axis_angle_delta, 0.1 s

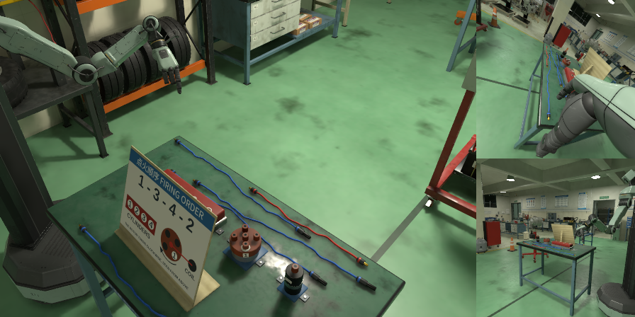R 625 326 1024, 10 -1 -99, 58 -81 7, 75, tips 20 -10 148, 20 117 150, 7 52 90, -13 48 80. Base. Camera 1251 -1154 1920, -18 75 -64, 98 22 -1

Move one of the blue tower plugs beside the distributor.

position: 0.3 -4.0 -0.3; rotation: -0.45 0.03 0.89 4.5; gripper: 6.2; thumb: 0.0 1.1 0.0; index: 0.0 -0.9 0.0; middle: 0.0 0.0 0.0; ring: 0.0 0.0 0.0
